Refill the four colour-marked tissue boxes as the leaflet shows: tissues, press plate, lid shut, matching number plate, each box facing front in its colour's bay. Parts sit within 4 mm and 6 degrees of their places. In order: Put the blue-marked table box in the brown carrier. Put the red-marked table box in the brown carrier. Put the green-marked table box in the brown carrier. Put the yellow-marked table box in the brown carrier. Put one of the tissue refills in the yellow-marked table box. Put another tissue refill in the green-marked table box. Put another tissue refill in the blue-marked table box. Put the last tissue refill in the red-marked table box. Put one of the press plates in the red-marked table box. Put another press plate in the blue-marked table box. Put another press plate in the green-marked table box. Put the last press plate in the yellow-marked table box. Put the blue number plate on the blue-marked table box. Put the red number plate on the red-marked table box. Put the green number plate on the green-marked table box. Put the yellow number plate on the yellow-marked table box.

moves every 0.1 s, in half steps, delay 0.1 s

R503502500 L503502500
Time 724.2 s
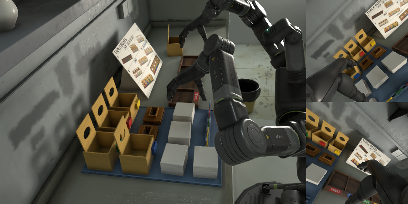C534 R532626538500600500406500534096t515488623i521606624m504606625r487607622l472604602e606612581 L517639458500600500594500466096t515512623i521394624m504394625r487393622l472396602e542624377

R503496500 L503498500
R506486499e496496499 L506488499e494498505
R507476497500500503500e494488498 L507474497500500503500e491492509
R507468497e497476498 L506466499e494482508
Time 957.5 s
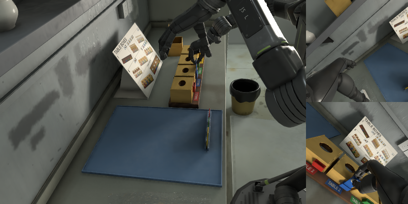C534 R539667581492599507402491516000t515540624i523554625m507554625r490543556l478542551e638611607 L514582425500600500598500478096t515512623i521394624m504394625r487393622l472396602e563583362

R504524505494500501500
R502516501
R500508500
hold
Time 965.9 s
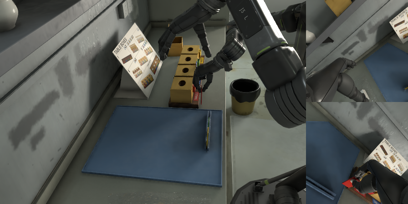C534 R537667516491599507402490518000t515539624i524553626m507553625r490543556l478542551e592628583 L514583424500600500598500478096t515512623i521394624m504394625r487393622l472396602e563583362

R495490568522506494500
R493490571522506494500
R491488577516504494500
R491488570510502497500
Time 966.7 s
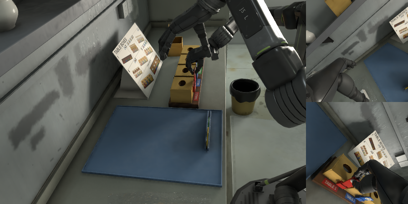C534 R533661546498596526403492522000t515539624i524553626m507553625r490543556l478542551e602619594 L514582424500600500598500478096t515512623i521394624m504394625r487393622l472396602e563583362

hold
hold
hold
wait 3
R501508498
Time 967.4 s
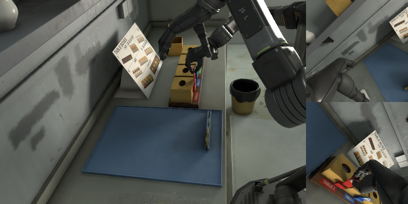C534 R532661547498596527403492521000t515539624i524553626m507553625r490543556l478542551e603619594 L514582424500600500598500478096t515512623i521394624m504394625r487393622l472396602e563583362

R502516497502500501500
R498514499
R496506499502500501500
R496508499503500500500
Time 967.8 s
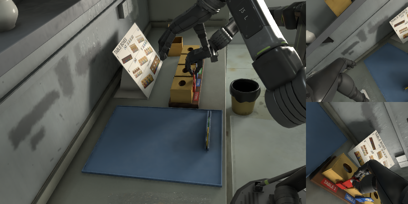C534 R532663546498596528403491521000t515539624i524553626m507553625r490543556l478542551e602620594 L514582424500600500598500478096t515512623i521394624m504394625r487393622l472396602e563583362

R500514497504500498500e491498496
R502512494503500500500
R503504492499500502500
R504502501488500503500
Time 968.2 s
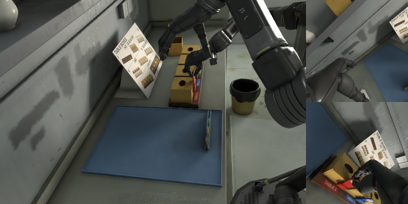C534 R531665545498595530403491521000t515539624i524553626m507553625r490543556l478542551e600620592 L514583424500600500598500478096t515512623i521394624m504394625r487393622l472396602e563583362

R505504513479500505500
R506508522474500506500
R507514525474500506500
R507520517480500503500
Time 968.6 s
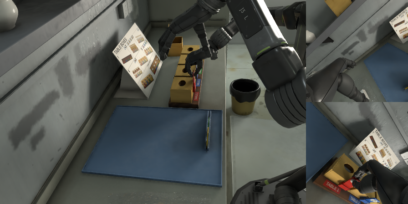C534 R532666548495599515403492522000t515539624i524553626m507553625r490543555l478542551e607620596 L514582424500600500598500478096t515512623i521394624m504394625r487393622l472396602e563583362

R505524511489500502500
R504522505493500503500
R502516504
Ri497490496m499493497
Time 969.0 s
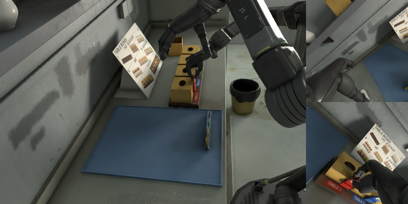C534 R532671550494600506403492523000t515539624i524553626m507553625r490543556l478542551e614622599 L514582424500600500598500478096t515512623i521394624m504394625r487393622l472396602e563583362

R502504501
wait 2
Rt502512496i498492497m499495498
Rt501504499i499497499m500498499
Rt500499500i500501500m500501500
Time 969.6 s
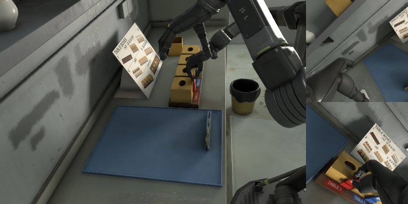C534 R532671550493600506403492523000t515539624i524553626m507554626r490543556l478542551e614622599 L514582424500600500598500478096t515512623i521394624m504394625r487393622l472396602e563583362

Rt500499500i500501500
Rt500499500i500502500m500502500
Rt500498500i500502500m500503500
Rt500495500i500507500m500506500r500499501l500499501
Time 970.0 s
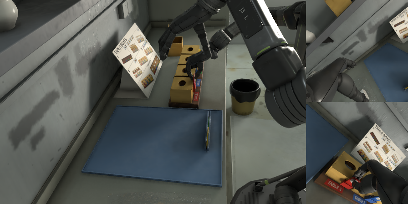C534 R532671550493600507403492523004t515537625i524555626m507556626r490543556l478542551e614622599 L514582424500600500598500478096t515512623i521394624m504394625r487393622l472396602e563583362

Rr500499502
Rt500498500i500504500r500498506l501498505
Rr500499504l501499503
Rr500499507l501499505
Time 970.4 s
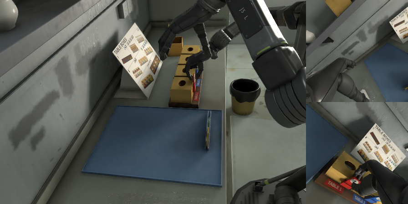C534 R532671550493600507403492523014t515533625i524561626m507561626r490541560l478540554e614622599 L514582424500600500598500478096t515512623i521394624m504394625r487393622l472396602e563583362

Rl500499504
Rr500499503l500499504
Rr500500502
hold
R502498501
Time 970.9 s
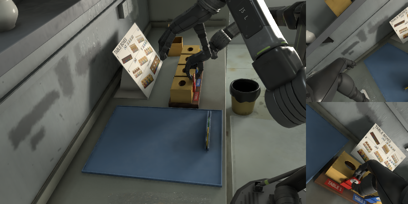C534 R532671550493600507403492523013t515533625i524561626m507561626r490540565l478539559e614622599 L514582424500600500598500478096t515512623i521394624m504394625r487393622l472396602e563583362

R503482500
R502464497t500498499i500501499m500501499
R502464487
R503474472t500499500m500501500e477488494
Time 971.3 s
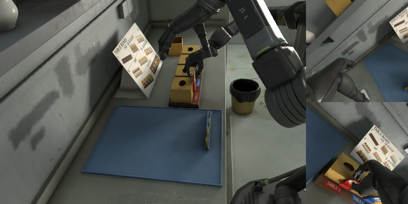C534 R532667550493600506403492523014t515533624i524561626m507561625r490541566l478539559e614621600 L514582424500600500598500478096t515512623i521394624m504394625r487393622l472396602e563583362

R505486445e460500481
R508498417e441514465
R508506403e429522452
R509506395e425522446
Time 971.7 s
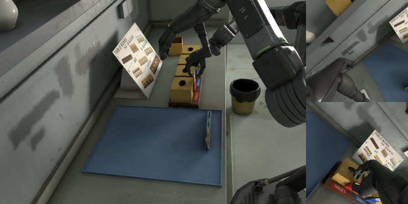C534 R533663538493600506403492523016t515531624i524562625m507562625r490541566l478539559e606621595 L514582424500600500598500478096t515512623i521394624m504394625r487393622l472396602e563583362

R508506393499498502500
R509510395498498503500
R510514397495496504500
R509516398495496504500e446524427
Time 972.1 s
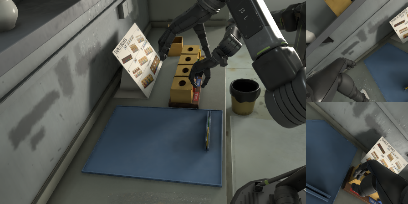C534 R535665515492600506403491522016t515532624i524562625m507562625r490541566l478539559e590627581 L514583424500600500598500478096t515512623i521394624m504394625r487393622l472396602e563583362

R509518395498496503500e446522417
R507516397498498503500e451522411
R509516398e458520408
R509514405e465516411
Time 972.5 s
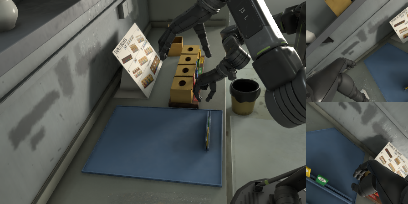C534 R537668492490599503403489520016t515532624i524562625m507562625r490541566l478539559e579633564 L514582424500600500598500478096t515512623i521394624m504394625r487393622l472396602e563583362

R509514423e476514426
R508512444499498502500e485510445
R504508466
R502506484
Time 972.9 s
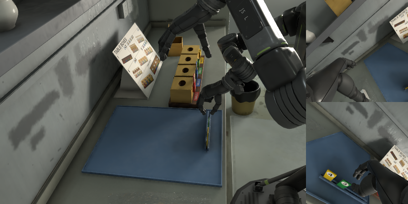C534 R538671474489599502403489520016t515532624i524562625m507562625r490541566l478539559e574636547 L514583424500600500598500478096t515512623i521394624m504394625r487393622l472396602e563583362

R502504494
hold
hold
hold
R502518501
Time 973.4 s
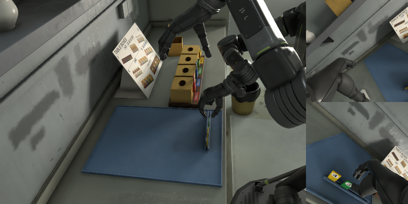C534 R538671472489599502403489519016t515532624i524562625m507562625r490541566l478539559e573636545 L514582424500600500598500478096t515512623i521394624m504394625r487393622l472396602e562583362

R500534500500496500500
R500540500
R502538501
R502528501
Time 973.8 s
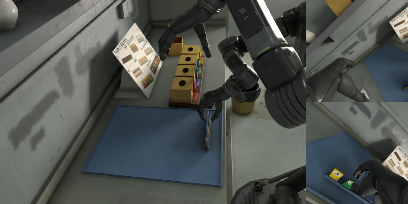C534 R538677472489599502402489518016t515532624i524562625m507562625r490541566l478539559e575639545 L514582424500600500598500478096t515512623i521394624m504394625r487393622l472396602e563583362

R502518501
hold
hold
Rt500503500i500498500m500497500
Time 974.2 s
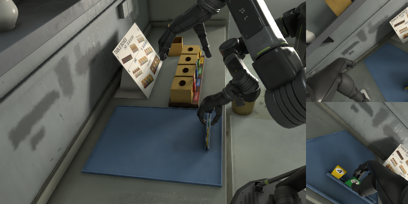C534 R538681471489599502402489518016t515532624i524562625m507562625r490541566l478539559e576641545 L514582424500600500598500478096t515512623i521394624m504394625r487393622l472396602e563583362

Rt500505500i500496500m500495500
Rt500505500i500496500m500495500
Rt500505500i500496500m500494500
Rt500505500i500496500m500494500
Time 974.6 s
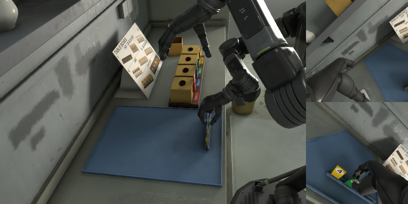C534 R538681471489599502402489518008t515536624i524559625m507558625r490541566l478539559e576641545 L514582424500600500598500478096t515512623i521394624m504394625r487393622l472396602e562583362

Rt500505500i500495500m500494500
Rt500500499i500495500m500499499
Rt500502499i500498500m499497499
Rt501510497i499498499m499495498r500500499
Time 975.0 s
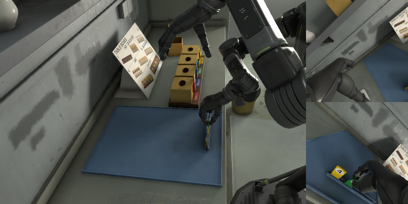C534 R538681471489599502402489518001t515538625i524554626m507554626r490541566l478539559e576641545 L514582424500600500598500478096t515512623i521394624m504394625r487393622l472396602e562583362

Rt501516495i499496498m499493497r500500497l501501498
R503500502t502519493i498494497m499491495
R503486502i498493497r500500497l501501497
R502474501t502517494r500500497e490482500
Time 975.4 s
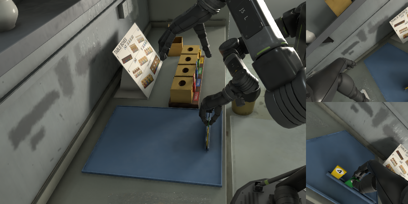C534 R538681472489599502402489518000t515539624i524554625m506553626r490541564l479540558e576641545 L514582424500600500598500478096t515512623i521394624m504394625r487393622l472396602e563583362

R502474501l500500498
R503484500r499500497l500500498
R504492501
R503498502t501517494r500501497l500501498
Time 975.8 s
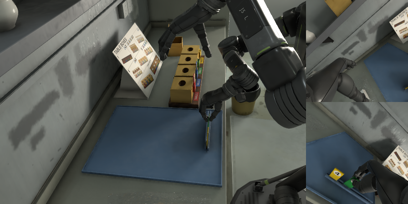C534 R538676472489599502402489518000t515540624i523554625m506553626r490541561l479540555e574638545 L514582424500600500598500478096t515512623i521394624m504394625r487393622l472396602e563583362

hold
Rr500501498l500501498
hold
hold
R502496521r500501499l500501499
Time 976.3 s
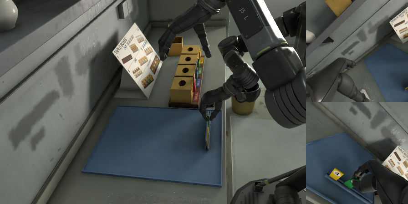C534 R539675472489599502402489518000t515540625i523554625m506553626r490542557l478541552e574638545 L514582424500600500598500478096t515512623i521394624m504394625r487393622l472396602e563583362

R503490544
R504488574
R505488592e527478586
R505486602501500498500e534472593
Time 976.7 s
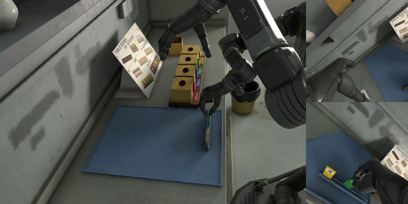C534 R539674480489599502402489518000t515540625i523554625m506553626r490542556l478542551e577637554 L514583424500600500598500478096t515512623i521394624m504394625r487393622l472396602e563583362

R505486607504500498500e543472595
R508488609e554472593
R510488606503500500500e561468590
R509486607504500498500
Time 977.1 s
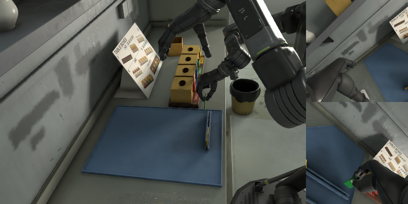C534 R539670503490599504402489517000t515540625i523554625m506553626r490542556l478542551e586631575 L514583424500600500598500478096t515512623i521394624m504394625r487393622l472396602e563583362

R509486607504500498500
R512486607504500498500
R515486607504500498500e583456567
R516484605505498496500
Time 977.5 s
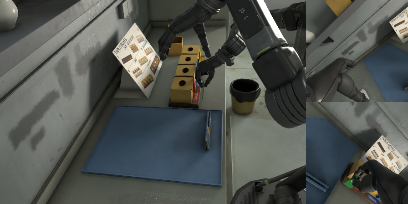C534 R541667527491599506402490517000t515540625i523554625m506553626r490542556l478542551e602624592 L514582424500600500598500478096t515512623i521394624m504394625r487393622l472396602e563583362

R516484605507498497500
R516484605508500496500
R517486603508500496500
R514490604508500496500
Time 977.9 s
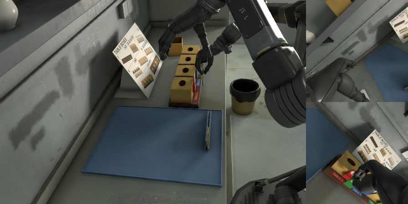C534 R544663550493599511402492516000t515540625i523554625m506553626r490542556l478542551e621615603 L514582424500600500598500478096t515512623i521394624m504394625r487393622l472396602e563583362

R511492604507500497500
R509494607507500497500
R506498608507500497500t500517494i499492497m500492496
R503500606506498499500
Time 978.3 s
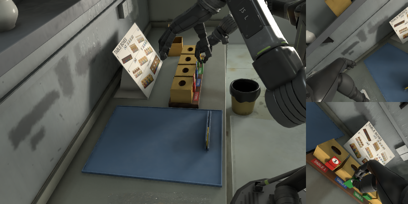C534 R546661573496599516401494515000t515540625i523554625m506553626r490542556l478542551e637609608 L514582424500600500598500478096t515512623i521394624m504394625r487393622l472396602e563583362

R502500607504500498500
R500502606504500498500
R501502599
R501502582503500500500
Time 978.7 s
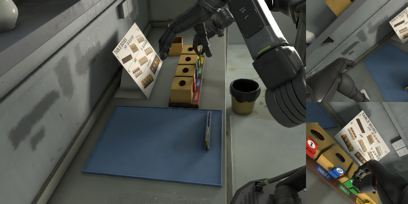C534 R546661597498598519401495514000t515540625i524554625m507554626r490542556l478542551e646606608 L514582424500600500598500478096t515512623i521394624m504394625r487393622l472396602e563583362

R500502562
R500504534
R500504517502500501500
R501502506
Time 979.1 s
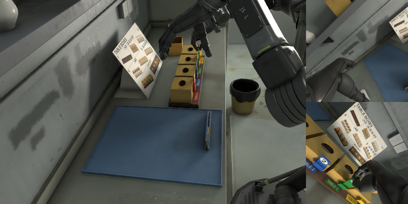C534 R546661611498598520401495514000t515540625i524554625m507554626r490542556l478542551e648605608 L514582425500600500598500478096t515512623i521394624m504394625r487393622l472396602e563583362

hold
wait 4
R500502497
hold
hold
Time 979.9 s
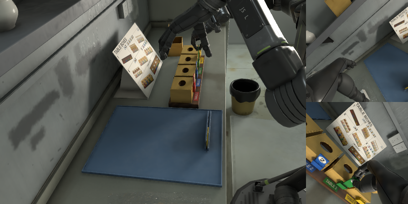C534 R546661612497598521401494514000t515540625i524554625m507554626r490542556l478542551e648605608 L514582425500600500598500478096t515512623i521394624m504394625r487393622l472396602e563583362

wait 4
R501508496504504498500
R499514494507508497500e484498501
R495512497506506499500
R493504500
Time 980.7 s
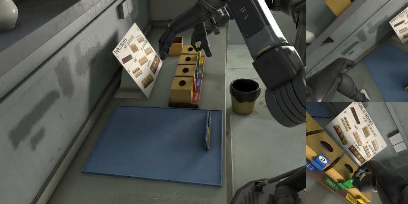C534 R546663611499597523402495517000t515540625i524554625m507554626r490542556l478542551e647605608 L514582425500600500598500478096t515512623i521394624m504394625r487393622l472396602e563583362

R497510498503500500500
R498514496503500500500
R499512492503500500500
R500504490500500500500
